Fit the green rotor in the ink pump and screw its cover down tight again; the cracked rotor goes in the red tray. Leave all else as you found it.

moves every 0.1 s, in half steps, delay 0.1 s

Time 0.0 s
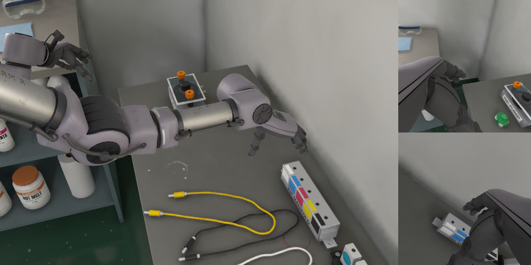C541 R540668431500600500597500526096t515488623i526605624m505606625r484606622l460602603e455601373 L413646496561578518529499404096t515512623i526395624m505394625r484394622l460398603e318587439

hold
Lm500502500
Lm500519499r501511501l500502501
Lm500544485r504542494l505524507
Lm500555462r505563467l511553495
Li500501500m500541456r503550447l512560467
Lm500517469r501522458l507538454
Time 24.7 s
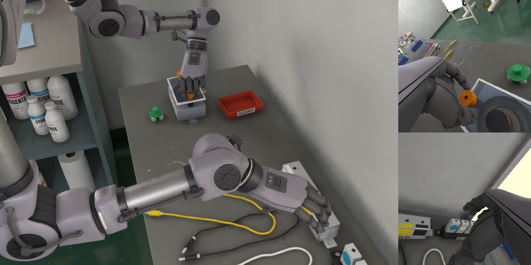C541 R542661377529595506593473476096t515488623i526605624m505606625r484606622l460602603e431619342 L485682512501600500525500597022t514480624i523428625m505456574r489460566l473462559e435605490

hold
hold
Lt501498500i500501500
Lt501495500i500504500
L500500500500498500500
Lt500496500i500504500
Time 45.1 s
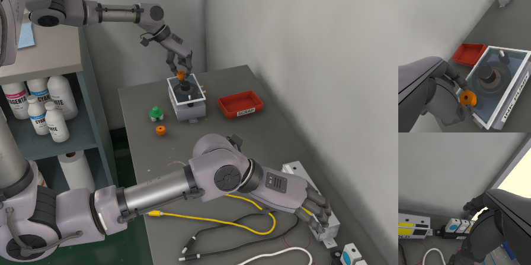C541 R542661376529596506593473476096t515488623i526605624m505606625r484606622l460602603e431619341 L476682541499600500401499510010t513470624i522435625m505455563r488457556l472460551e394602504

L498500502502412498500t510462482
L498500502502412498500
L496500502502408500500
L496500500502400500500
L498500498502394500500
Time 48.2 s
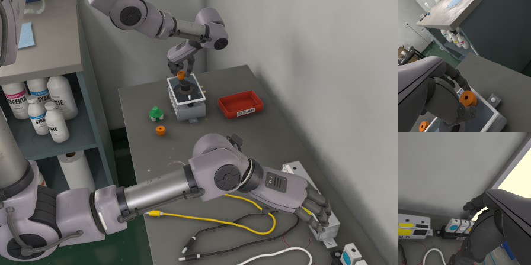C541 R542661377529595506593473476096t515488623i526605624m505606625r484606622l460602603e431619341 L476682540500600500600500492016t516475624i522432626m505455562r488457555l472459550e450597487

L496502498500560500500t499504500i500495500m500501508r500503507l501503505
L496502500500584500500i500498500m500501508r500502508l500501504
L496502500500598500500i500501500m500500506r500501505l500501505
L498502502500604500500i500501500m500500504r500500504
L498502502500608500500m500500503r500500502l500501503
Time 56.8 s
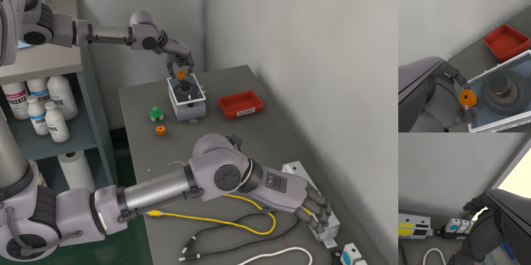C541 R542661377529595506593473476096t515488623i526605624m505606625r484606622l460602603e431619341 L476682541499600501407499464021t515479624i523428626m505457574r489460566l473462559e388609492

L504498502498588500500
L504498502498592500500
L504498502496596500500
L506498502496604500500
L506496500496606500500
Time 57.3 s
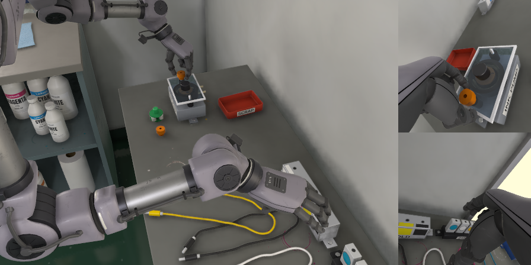C541 R542661377529595506593473476096t515488623i526605624m505606625r484606622l460602603e431619341 L476683541499600502408498538021t515479624i523428626m505457574r489460566l473462559e398601506

L506496496496602500500
L506496496496580500500
L502496496498554502500
L500496496498528504500
L500498496498510502500
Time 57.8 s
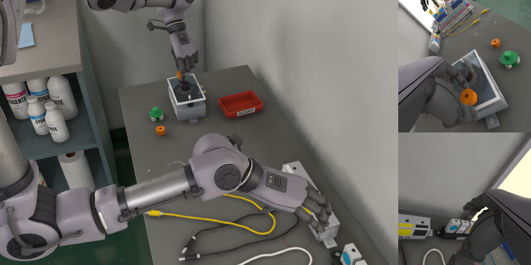C541 R542661377529595506593473476096t515488623i526605624m505606625r484606622l460602603e431619342 L477682541501600501464499593021t515479624i523428626m505457574r489460566l473462559e431594508

hold
hold
hold
Lt500499500i500502500
L500500500500498500500t500496500i500505500
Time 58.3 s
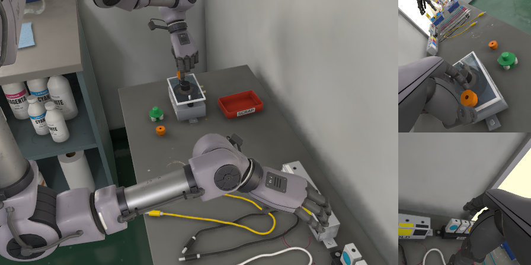C541 R542661377529595506593473476096t515488623i526605624m505606625r484606622l460602603e431619341 L477682541500600500465500594021t515479624i523428626m505457574r489460566l473462559e434592508

L500500500500494500500t500495500i500506500
L500500502500490500500t500495500i500506500
L500500502500474500500t500499500i500502500
L500500502500454500500t500496499i499507498m500500499r500500499
L496502504502426500500t501489497i499514496m500500497r500500497l500500498
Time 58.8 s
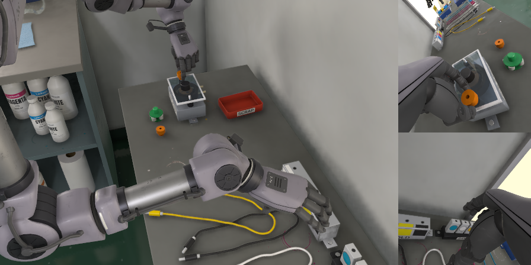C541 R542661377529595506593473476096t515488623i526605624m505606625r484606622l460602603e431619341 L477682541500600500452499588014t515474624i522433626m505457574r489460566l473462559e428595508

L496500504502404500500t501483495i498519493
L494500502500394498500t501483495i498520493m500500497r500500497l500500497
L496500502500394498500t502483495i498521492m500500497r500500497
L496498502500400498500t504483495i498520493m500500497l500500498
L496498502502406498500i499519493m500500497r500500497l500500498
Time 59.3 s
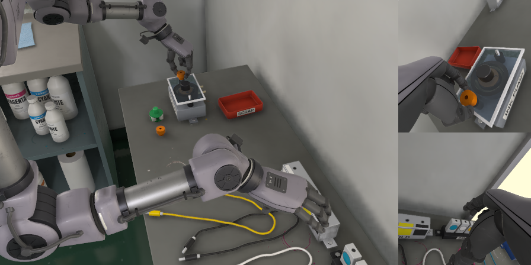C541 R542661377529595506593473476096t515488623i526605624m505606625r484606622l460602603e431619341 L476682541498600500402498521010t513471624i522435625m505457569r489460562l473462556e396602505

L496498502502410498500t505484496i499518494m500500497l500500498
L498498500502412498500t504486496m500500497r500499497l500499498
L498500500502408498500t504487497i499516495m500500497r500499497l500499498
L498500498504404498500t504489497i499515495l500499498
L498498498504400500500i499513496m500499498r500499498l500499498
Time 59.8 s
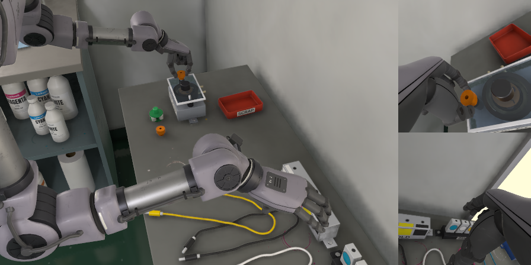C541 R542661377529595506593473476096t515488623i526605624m505606625r484606622l460602603e431619341 L475682541500600499419499442011t514472624i522435626m505457565r488459557l473461553e388609491

L500500496502396500500t503490497
L500500496502392500500i499512497m500499499r500499499l500499499
L500498496502392502500t502490498
L502498496502392502500t503487497i499515495r500499500
L502498496502392502500
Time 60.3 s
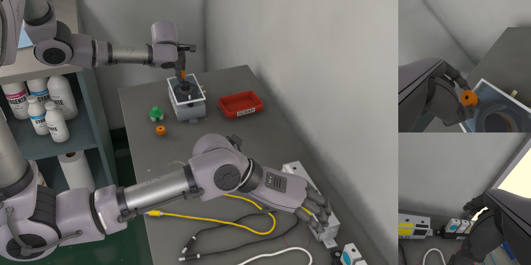C541 R542661377529595506593473476096t515488623i526605624m505606625r484606622l460602603e431619342 L475682541500600499501499400012t515472624i522435626m505455563r488457556l472460551e402616477

L504500496502392502500t503488497i499513496
L504498496500392502500t503490498i499511497
L504498498500392502500i499510497
L506498498500392502500t504491498i499510497
L506498498500398502500t504492498i499508497
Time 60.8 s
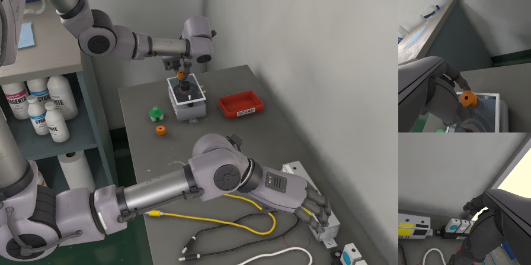C541 R542661377529595506593473476096t515488623i526605624m505606625r484606622l460602603e431619342 L475682540501600500583500445012t514473624i522435626m505455563r488457556l472460551e430611479

L504498498500418502500t504493499i499508498
L504496500500440502500
L502498500500466500500t504489497i499514496
Lt504487497i499515495
Lt503490498i499513496
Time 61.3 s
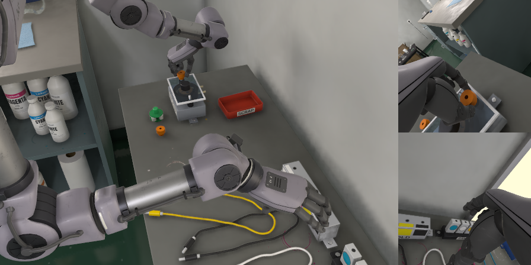C541 R542661377529595506593473476096t515488623i526605624m505606625r484606622l460602603e431619341 L476682540500600501600500497012t515472624i522434626m505455563r488457556l472460551e450597487

L502498502t503491498i499511497
Lt503493498i499509497
hold
Lt502495499i499507498
Lt501498500i500502500
L502498502500502500500t500500501i500500501
L500498502500506500500t500501500i500499500
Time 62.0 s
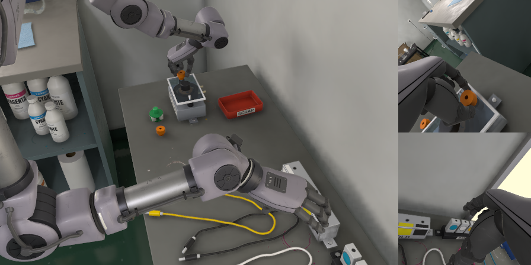C541 R542661377529595506593473476096t515488623i526605624m505606625r484606622l460602603e431619341 L476682540500600500600500497013t515473624i522433626m505455563r488457556l472460551e451597488

L500500500500512500500
L498500498500530500500t500501499i500500499
L498500500500550500500t500503500i500497500
L496502500500576500500t500506500i500494499m500501504r500501503l500501503
L498502500500594500500i500496500m500500506r500501505l501502505
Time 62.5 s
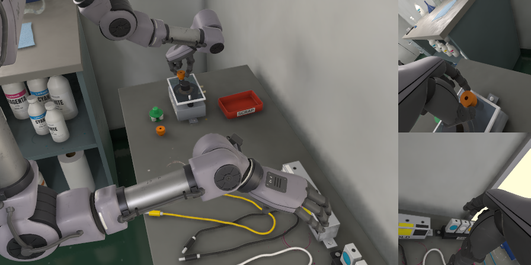C541 R542661377529595506593473476096t515488623i526605624m505606625r484606622l460602603e431619342 L476682540500600500595500469017t515475624i522431626m505455563r488457556l472460551e443603484

L496502500500604502500t500503500m500500506r500501505l501502505
L496502502500608500500m500500506r500501505l500501505
L498500502500608500500m500501505r500501505
L498500504500606498500m500501504r500502504l500500503
L500500504500604498500m500500502
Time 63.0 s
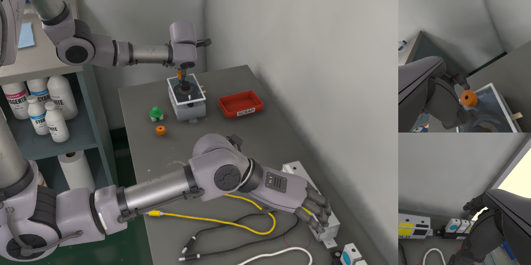C541 R542661377529596506593473476096t515488623i526605624m505606625r484606622l460602603e431619341 L475682540499600500529500404022t515479624i523428626m505457573r489459564l473462558e417615476

L500500504500604498500
L502500504500606498500
L502500504498606498500
L502500504498602498500
L502500504498600498500
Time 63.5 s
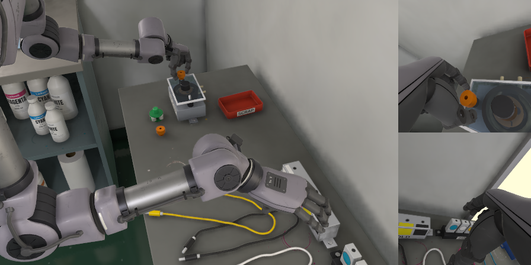C541 R542661377529595506593473476096t515488623i526605624m505606625r484606622l460602603e431619341 L475682541499600500438499422022t515479624i523428626m505456574r489460566l473462560e393614482

L502500504498596498500
L504498504498592498500
L502500504498588498500
L504500502498586500500
L504498502498592500500
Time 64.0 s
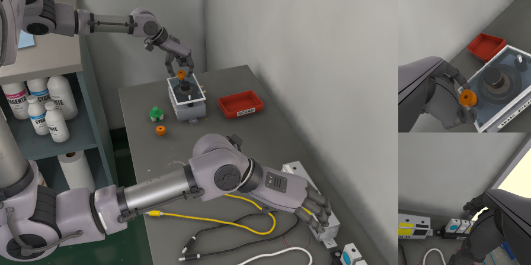C541 R542661377529595506593473476096t515488623i526605624m505606625r484606622l460602603e431619341 L476682541499600501400499495022t515479624i523428626m505456574r489460566l473462560e388605498

L506496502496598500500
L506496502496602500500
L506496500496606500500
L504498496496600500500
L504496496496578502500
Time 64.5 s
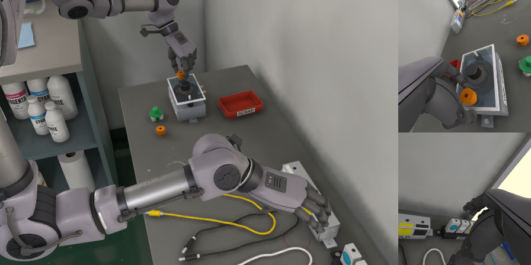C541 R542661377529595506593473476096t515488623i526605624m505606625r484606622l460602603e431619342 L477682542500600501436499576022t515479624i523428626m505456574r489460566l473462560e411599508

L502496494498556502500
L502496496498528502500
hold
hold
L500500498500500502500
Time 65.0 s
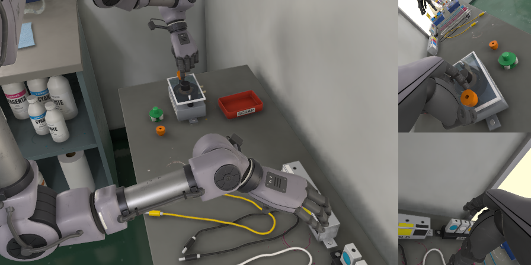C541 R542661377529595506593473476096t515488623i526605624m505606625r484606622l460602603e431619342 L477682541500600500465500594022t515479624i523428626m505456574r489460566l473462560e434592509

L500500498
hold
Lt500498500i500503500
Lt500495500i499506500
hold
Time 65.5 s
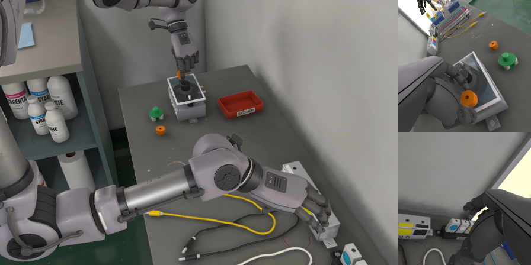C541 R542661377529595506593473476096t515488623i526605624m505606625r484606622l460602603e431619341 L477682541500600500465500594021t515478624i523429626m505456574r489460566l473462560e434592508

L500500500500498500500t500496500i499505500
L500500502500496500500t500496500
L500500502500494500500t501498500i500504499
L500500502500486500500t501491498i499511497m500500498r500499498l500500498
L498500502500468500500t502485495i499518493m500500497r500500497
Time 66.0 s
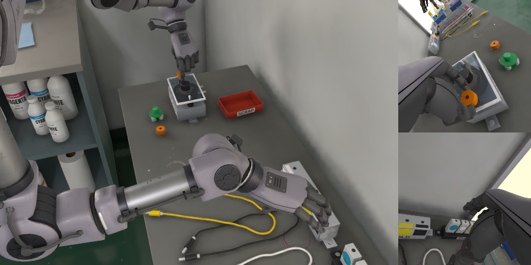C541 R542661377529595506593473476096t515488623i526605624m505606625r484606622l460602603e431619341 L477682541499600500461500592013t515473624i522434626m505456574r489460566l473462560e433593508

L498500504502448500500m500500497r500500497l500500497
L498500504502424498500t502485496i498519494m500500497r500500497
L496500504502404498500t503483495i499520493m500500497r500500497l500500498
L496500504500394498500m500500497r500500497l500500498
L496500502500394498500t503484496i498520493m500500497r500499497l500500498
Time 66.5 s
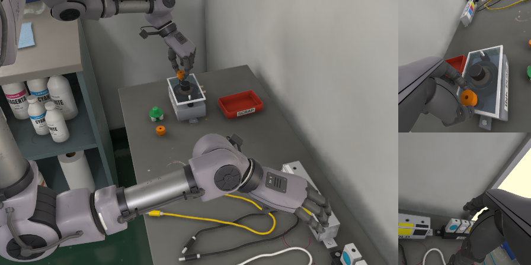C541 R542661377529595506593473476096t515488623i526605624m505606625r484606622l460602603e431619341 L477682541498600501414498551010t514471623i522435626m505456569r489460561l473462556e406600508

L496500502502404498500t504485496i499518494m500500497r500499497l500500498
L496500502502410498500t504486497i499517495m500500497l500499498
L496500500502410498500t504488497i499515495m500500497r500499498l500499498
L496500498502410498500t503490498i499513496l500499498
L498500498502410498500t502493498i499510497m500499498r500499499
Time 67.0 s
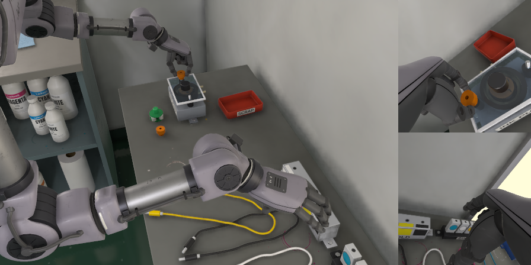C541 R542661377529595506593473476096t515488623i526605624m505606625r484606622l460602603e431619341 L476682541499600499405499467011t514472624i522435626m505456564r488458557l473462553e388606496

L498500498502402500500t502495499i499508498l500499499
L498500498502400500500t502497499i499506498m500499501r500500501
L498500496502396500500t502496499m500500502r500500502l500499501
L500500496502394502500i499507498m500501503
L500500496502394502500t502492498i499510497l500500501
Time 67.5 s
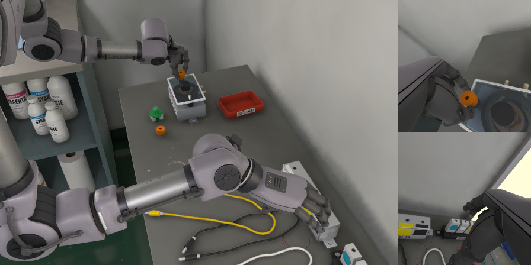C541 R542661377529595506593473476096t515488623i526605624m505606625r484606622l460602603e431619342 L475682541500600499467499405013t514473624i522435626m505455564r488458557l472460552e395614481

L502498496502394502500t503487497i499515496m500501500
L502498496502394502500t503484496i498517495m500499498r500500499l500500499
L504498496500392502500
L502498496500394502500t503487497i499514495m500499498r500499498
L504496496500394502500t503490498i499511497
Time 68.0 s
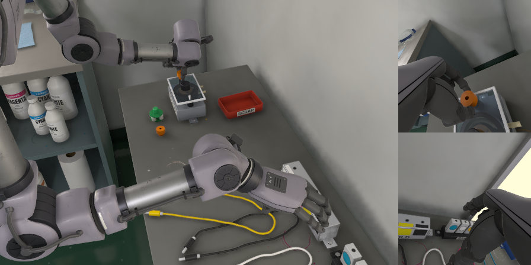C541 R542661377529595506593473476096t515488623i526605624m505606625r484606622l460602603e431619342 L475682540501600500560499420012t514473624i522436626m505455564r488458557l472460552e420614476

L504496496500394502500t503493499i499508498l500499499
L504494498500402502500t502495499i499506498
L504494498498422502500t502496499i499505498m500500502r500501501l500500501
L504494498498446502500t502497500i500504499m500501503r500501503l500501502
L502496498498472502500t502496499i500505499m500501504r500502504l500502503
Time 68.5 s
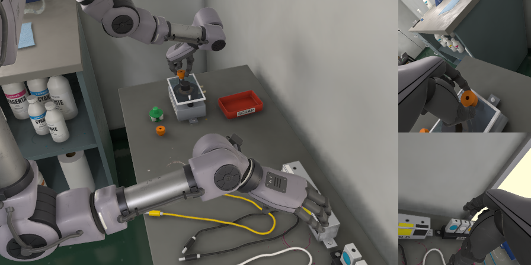C541 R542661377529595506593473476096t515488623i526605624m505606625r484606622l460602603e431619342 L476681540500600501599500490013t515474624i522435626m505455564r488457556l472460552e445602485

Lt501492499i499509498
Lt501492498m500500499r500500499l500500499
Lt500493499i499508498
Lt501496499i500504499m500500499r500500499l500500499
Lt501500500i500501500m500500501r500501501l500500501
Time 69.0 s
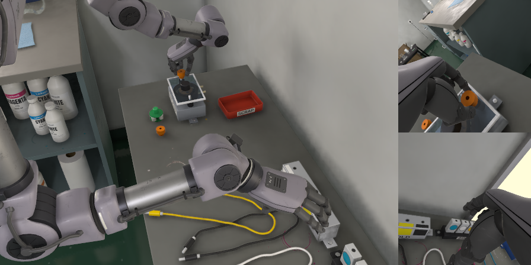C541 R542661377529595506593473476096t515488623i526605624m505606625r484606622l460602603e431619341 L476681540500600500600500497013t515473624i522435626m505456565r488458558l472461552e449598487

L500500500500502500500t501501500i500499500m500500502r500501502
L500500500500506500500l500500501
L500500500500516500500t500501500i500499500
L500500500500532500500t500501500
L498502500500552500500t500504500i500496500
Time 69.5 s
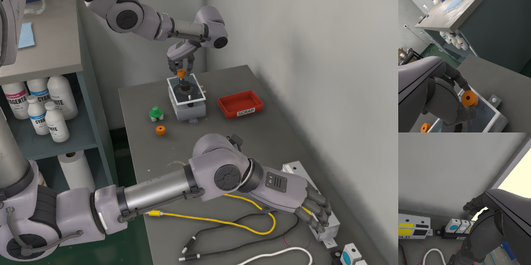C541 R542661377529595506593473476096t515488623i526605624m505606625r484606622l460602603e431619341 L476680540500600500599500488015t515475625i522433626m505456567r489459560l473461553e448599487

L498504500500576500500t500506500i501494500m500500503r500500502l500501503
L496504500500594500500t500504500m500501505r500501504l500501504
L496504502500602500500i500498499m500500505r500501505l500501504
L496502504500600500500m500500504l500501503
L498502504500602498500t500499500r500500502
